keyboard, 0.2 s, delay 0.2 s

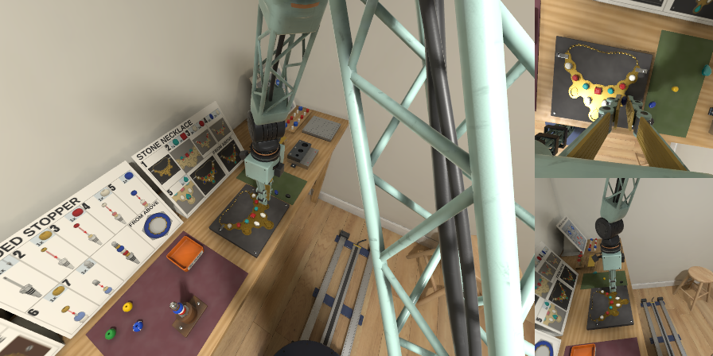R -11 662 479, -2 100 2, 48 -1 88, 13. Camera 730, 0 75 66, 100 0 0

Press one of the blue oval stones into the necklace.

> x13
